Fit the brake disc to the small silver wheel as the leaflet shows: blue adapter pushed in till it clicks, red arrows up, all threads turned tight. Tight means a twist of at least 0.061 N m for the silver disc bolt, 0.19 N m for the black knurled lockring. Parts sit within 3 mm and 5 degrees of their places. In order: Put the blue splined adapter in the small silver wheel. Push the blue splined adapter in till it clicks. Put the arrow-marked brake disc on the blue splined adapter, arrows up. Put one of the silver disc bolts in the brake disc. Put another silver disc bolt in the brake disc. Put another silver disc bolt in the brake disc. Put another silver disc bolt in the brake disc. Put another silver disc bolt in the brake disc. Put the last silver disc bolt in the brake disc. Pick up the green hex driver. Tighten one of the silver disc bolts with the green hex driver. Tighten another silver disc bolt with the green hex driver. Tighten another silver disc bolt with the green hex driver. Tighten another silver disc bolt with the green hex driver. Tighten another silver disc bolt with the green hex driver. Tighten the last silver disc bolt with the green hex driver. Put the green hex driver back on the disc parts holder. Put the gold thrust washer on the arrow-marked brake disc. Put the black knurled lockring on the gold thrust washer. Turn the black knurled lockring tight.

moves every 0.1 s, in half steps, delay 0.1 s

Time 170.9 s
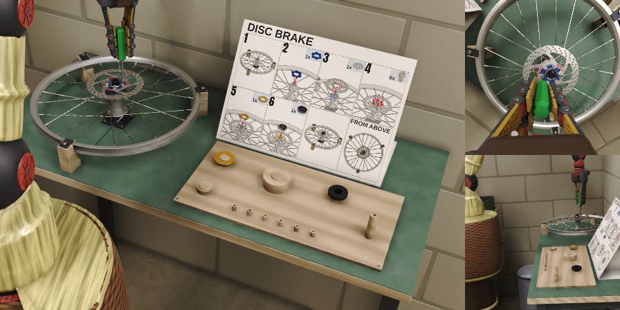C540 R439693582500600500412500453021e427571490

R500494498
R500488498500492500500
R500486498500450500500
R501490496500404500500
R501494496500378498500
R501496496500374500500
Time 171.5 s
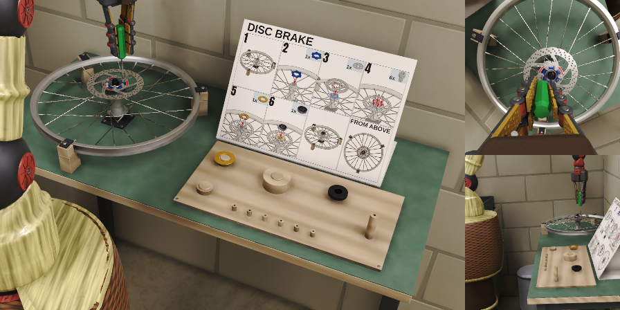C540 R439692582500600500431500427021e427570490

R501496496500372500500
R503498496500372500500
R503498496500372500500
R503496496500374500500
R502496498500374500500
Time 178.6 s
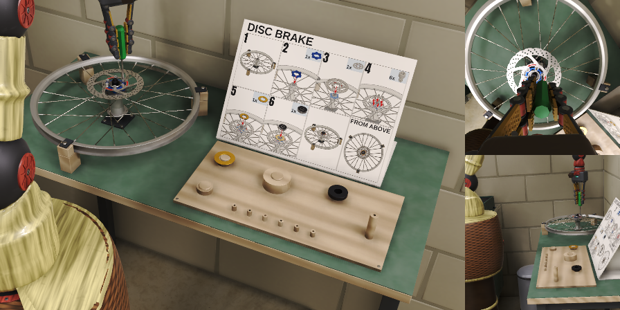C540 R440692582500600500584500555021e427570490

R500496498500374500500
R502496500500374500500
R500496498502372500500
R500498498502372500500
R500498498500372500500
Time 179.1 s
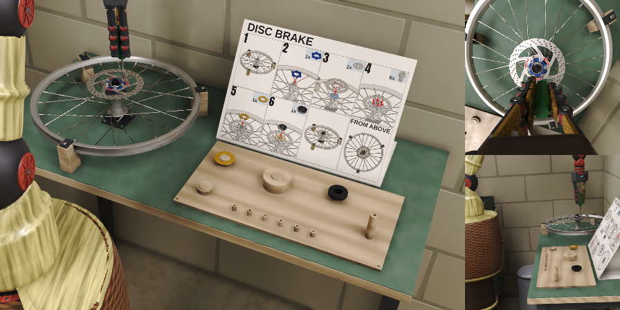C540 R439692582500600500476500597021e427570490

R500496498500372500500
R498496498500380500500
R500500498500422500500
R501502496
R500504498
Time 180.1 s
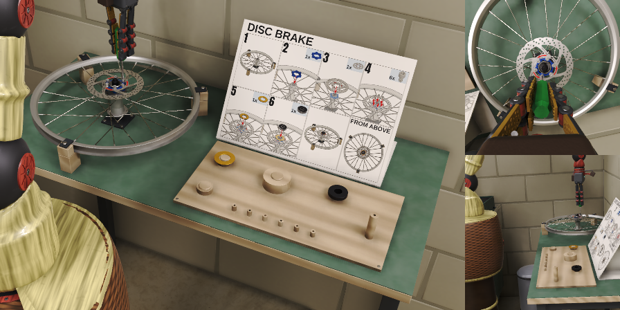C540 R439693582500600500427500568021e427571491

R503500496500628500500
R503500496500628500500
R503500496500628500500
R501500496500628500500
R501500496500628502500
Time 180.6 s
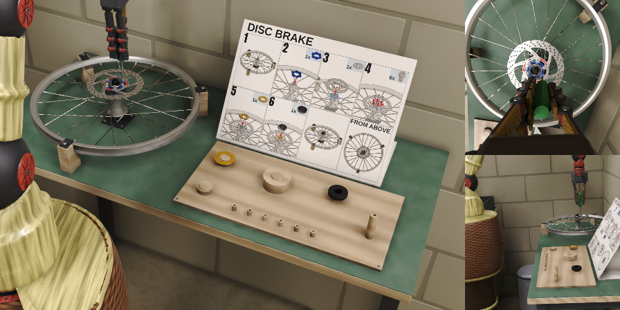C540 R439693582500600500539500592021e427571491

R501500496500630502500
R503500496500630502500
R501500496500628500500
R501500496500628500500
R501500496500628500500
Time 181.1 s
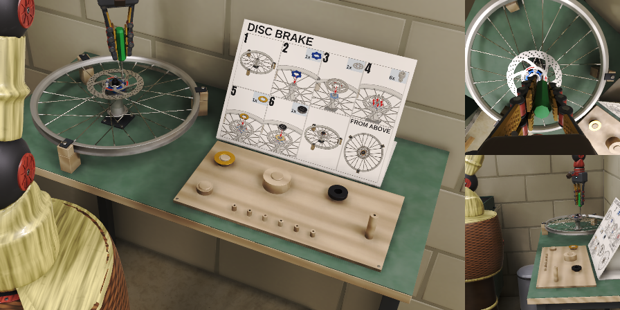C540 R439693582500600500599500516021e427571491

R503500496500630502500
R503500496500630502500
R501500496500628500500
R501500496500628500500
R501500496500628500500
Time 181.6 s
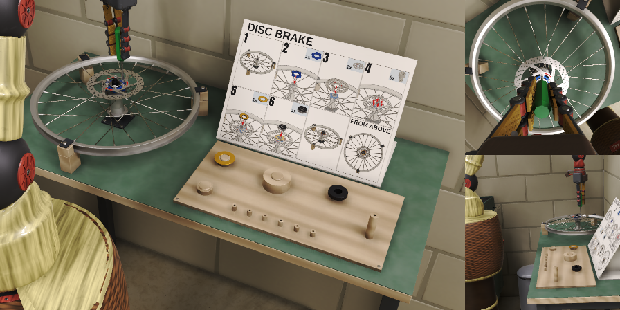C540 R439693582500600500548500412021e427571491

R501500496500630500500
R501500496500628500500
R501500496500628500500
R501500496500628500500
R500500498500620500500
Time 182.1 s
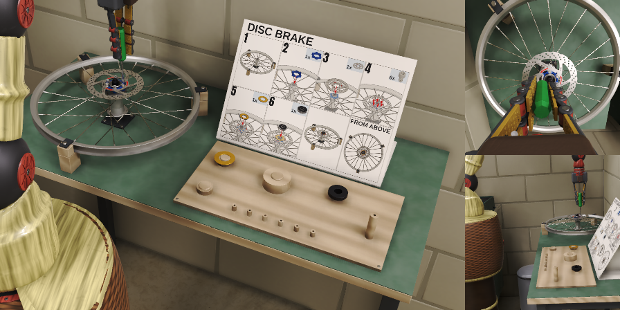C540 R439693582500600500451500413021e427571490

R501500496500580500500
hold
hold
hold
R500494498
R500488498498492500500
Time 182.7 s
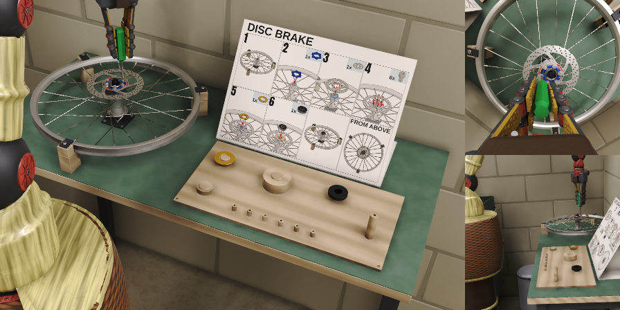C540 R439693582500600500412500453021e427571490

R500488498500450500500
R501490496500404500500
R501494494500378500500
R501496496500374500500
R503498496500374500500
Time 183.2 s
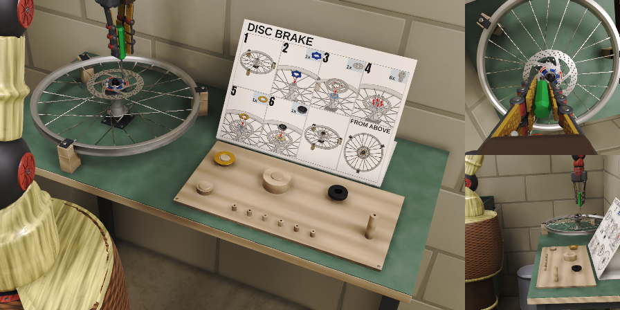C540 R439692582500600500449500414021e427570490

R502498498500374500500
R503496496500372500500
R503496496500372500500
R503496496500372500500
R502496498500374500500
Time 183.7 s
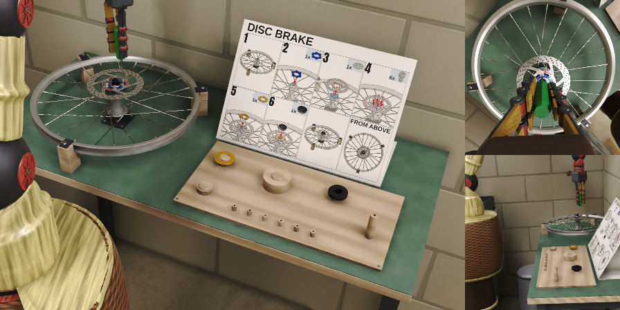C540 R439692581500600500555500417021e427570490

R502496498500374500500
R502496498500372500500
R502498498500372500500
R502498498502372500500
R502496498502372500500
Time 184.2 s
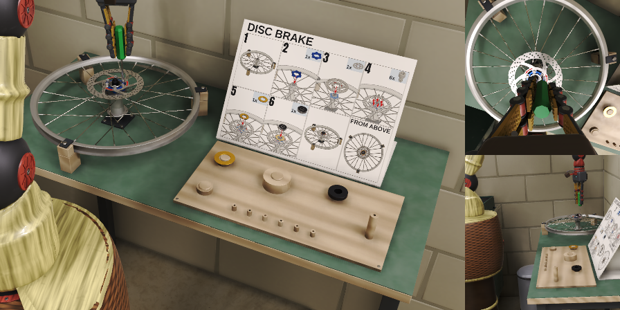C540 R439692582500600499599500513021e427570490

R502496498500372498500
R500496498500372498500
R500498500500374500500
R500496500500374500500
R500496498500372500500
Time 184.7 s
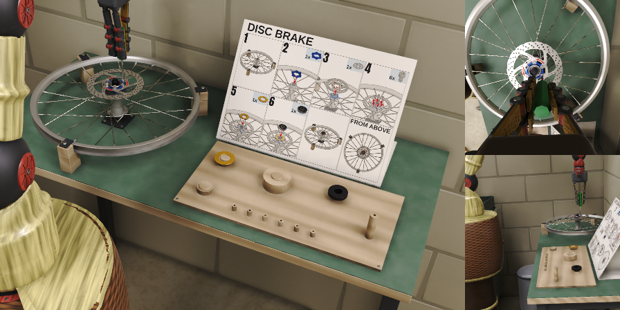C540 R439692582500600500531500595021e427571490

R500496498502372500500
R500498498502372500500
R500498498500372500500
R498498498500380500500
R498498498500422500500
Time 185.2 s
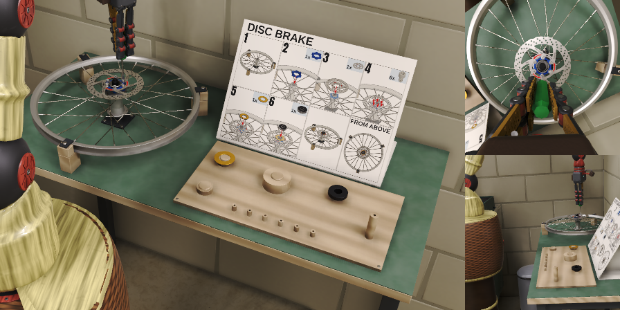C540 R439693582500600500428500570021e427571491

R501500496
R503502496
R503504496500508500500
R502504498500548500500
R502502498500594500500
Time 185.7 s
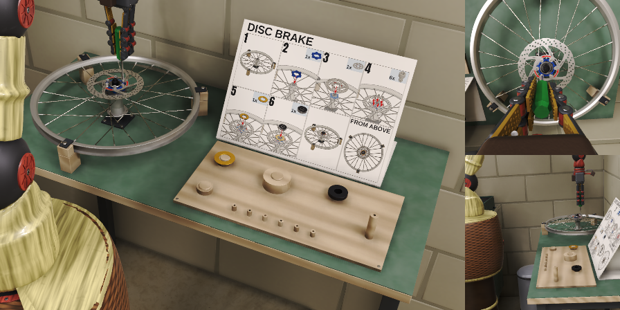C540 R439693582500600500411500545021e427571491

R502500498500620500500
R503500496500626500500
R503500496500626500500
R503500496500626500500
R503500496500626500500
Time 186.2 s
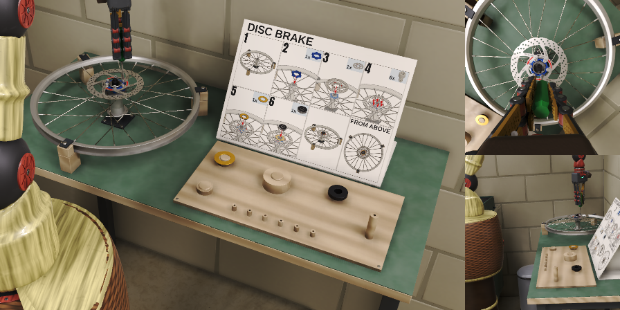C540 R439693582500600500493500600021e427571491

R503500496500628500500
R501500496500628500500
R501500496500626500500
R503500496500626500500
R503500496500626502500
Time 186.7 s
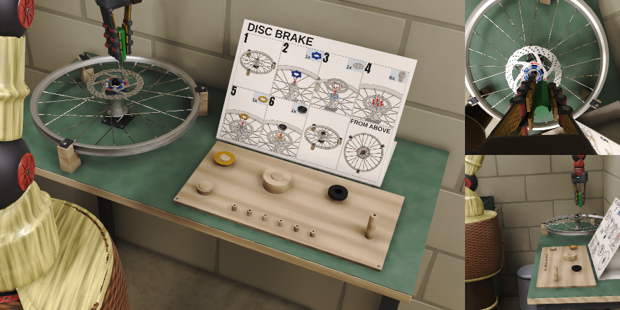C540 R439693582500600500586500551021e427571491

R503500496500628502500
R501500496500628500500
R501500496500626500500
R501500496500626500500
R501500496500626500500
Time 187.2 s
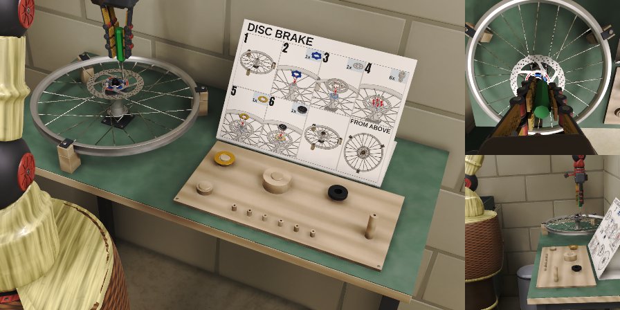C540 R439693582500600500590500456021e427571491

R501500496500626500500
R501500496500626500500
R501500496500628500500
R501500496500628500500
R501500496500620500500
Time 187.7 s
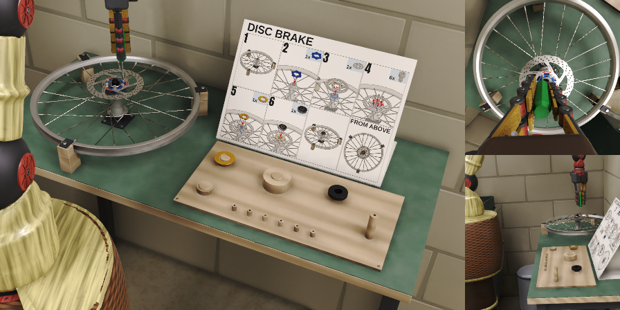C540 R439693582500600500491500400021e427571491

R501500496500580500500
hold
R501500496500508500500
hold
hold
R501498496500488500500
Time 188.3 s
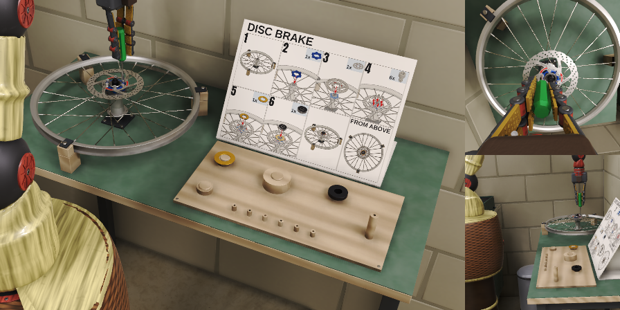C540 R439693582500600500448500414021e427571491

R501498496500478500500
R501496496500480500500
hold
hold
hold
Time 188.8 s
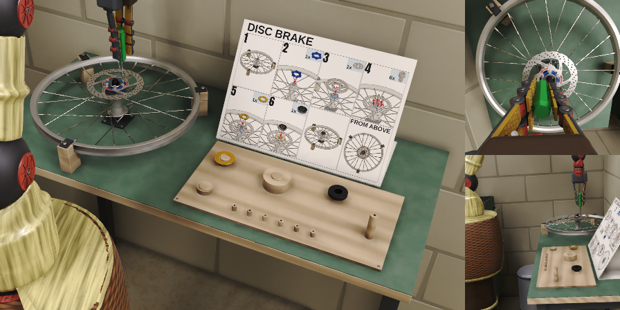C540 R439693582500600500458500409021e427571490

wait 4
R501488496
R499482496500494500500
R497480495500466500500
R497484495500434500500
R495488495498406500500
